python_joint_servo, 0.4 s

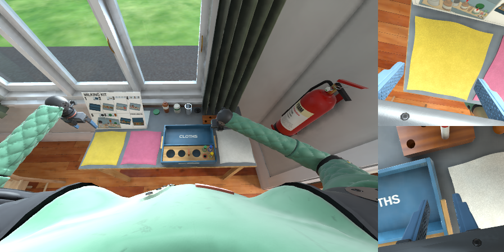R joints 25 46 -56 120 32 -85 59, 592 -194 146, 26 0 -97, 1 -100 0, 36. L joints -10 60 5 104 60 -90 10, 563 665 213, 0 0 -100, 0 -100 0, 110. Torso joints 886. Base. Head 0 57. Camera 128 3 902, 54 0 -84, 0 -100 0
right.servo_j([0.432, 0.810, -0.983, 2.095, 0.566, -1.475, 1.029])
right.gripper.move(0.036)
left.servo_j([-0.179, 1.053, 0.081, 1.810, 1.048, -1.578, 0.167])
left.gripper.move(0.110)
torso.move(0.886)
base.move(0.000, 0.000, 0.000)
head.move(-0.001, 0.999)

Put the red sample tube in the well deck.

right.servo_j([0.531, 0.772, -0.961, 1.922, 0.651, -1.430, 0.914])
left.servo_j([-0.181, 1.053, 0.083, 1.810, 1.048, -1.577, 0.167])
head.move(0.000, 0.999)
